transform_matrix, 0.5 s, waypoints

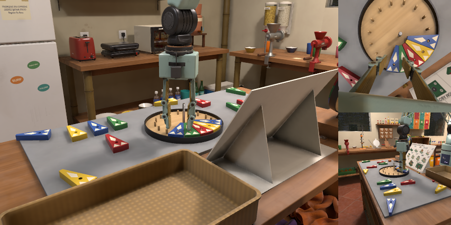R 724 35 68, 0 0 -100, -74 -67 0, 61. Base. Camera 6 592 431, 76 -55 -34, -59 -81 -1
matrix: 0.668 -0.744 0.001 0.724 -0.744 -0.668 0.001 0.035 0.000 -0.002 -1.000 0.068; gripper: 0.061
base: 0.000 0.000 0.000

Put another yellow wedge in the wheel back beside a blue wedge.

matrix: 0.658 -0.753 0.004 0.723 -0.753 -0.658 0.001 0.037 0.002 -0.004 -1.000 0.083; gripper: 0.062
base: 0.000 0.001 0.000
